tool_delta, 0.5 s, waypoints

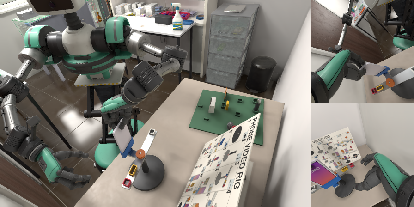R -291 509 282, 72 64 26, 33 1 -94, 72, tips 14 3 124, 24 90 126, 6 91 125, -10 40 66, -21 39 60. L -171 430 376, -16 96 -22, 92 6 -39, 2, tips 15 -40 123, 23 -57 125, 5 -57 125, -10 -43 56, -22 -42 51. Base. Camera 721, -8 68 73, 99 12 0

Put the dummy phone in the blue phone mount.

R500501500500500500499t500500500i500500500m501500500r500500500l501500499 L499501501500500501506t500504500i500497500m500497501r500500500l500500500 B500500500
